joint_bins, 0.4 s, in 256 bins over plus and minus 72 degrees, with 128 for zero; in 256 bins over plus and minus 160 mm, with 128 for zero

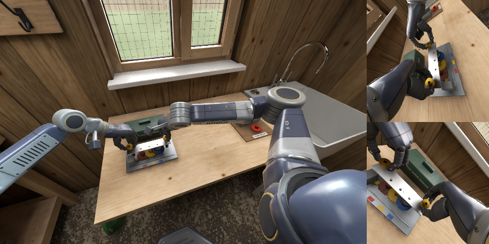R joints 35 93 -95 105 58 -66 65, 506 -71 89, 0 -1 -100, 97 24 -1, 18, tips 16 30 124, 24 64 126, 5 61 125, -9 40 61, -20 39 54. L joints 44 80 -82 90 96 -64 -28, 506 95 88, 0 1 -100, -35 94 1, 20, tips 14 -28 124, 24 -62 125, 6 -62 125, -10 -40 60, -21 -40 54. Torso joints 529. Base. Head -18 43. Camera 112 -26 555, 69 -23 -69, -31 -95 0

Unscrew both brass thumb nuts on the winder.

139 124 131 115 174 153 34 7 127 128 129 127 127 128 128 128 128 127 129 126 127 129 126 130 133 121 150 82 132 216 11 129 124 126 128 130 127 128 130 127 128 127 127 127 127 126 128 128 128 128 128 128
